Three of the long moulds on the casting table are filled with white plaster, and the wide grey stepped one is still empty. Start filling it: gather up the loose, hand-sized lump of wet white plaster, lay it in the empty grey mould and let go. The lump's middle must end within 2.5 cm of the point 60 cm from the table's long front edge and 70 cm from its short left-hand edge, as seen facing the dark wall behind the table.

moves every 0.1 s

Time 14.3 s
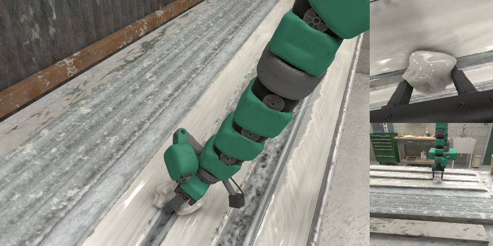C534 R494646393452585523457500410065e544533367

R500498500500500500490
R500499500500500500490
R501499500500500500490
R501499500500500500490
hold
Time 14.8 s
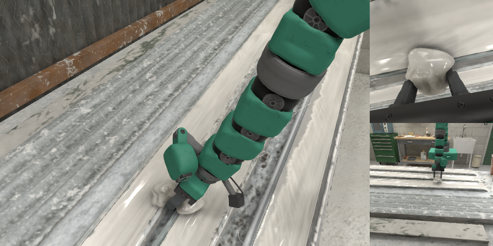C534 R494646393452585522457500410048e544532368

hold
hold
hold
hold
R500493500
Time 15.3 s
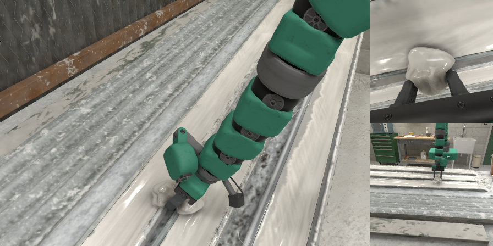C534 R494646393452585522457500410047e544533368

R500486500
R498479500
R497474501501500500497
R494471503500500500496
R492473504500500500508
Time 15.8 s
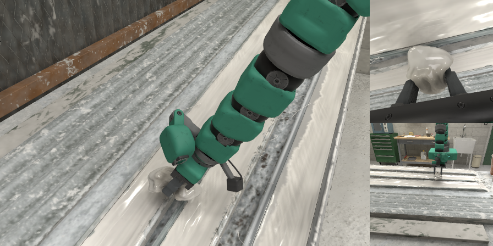C534 R492634394452585523457500410044e548525366

R495483503500500500497
hold
hold
hold
hold
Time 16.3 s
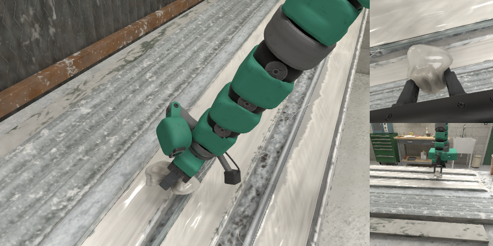C534 R491632394453585523457500410042e548522366

R500498500500500501497
R500498500500500501496
hold
hold
R488496506500501501500
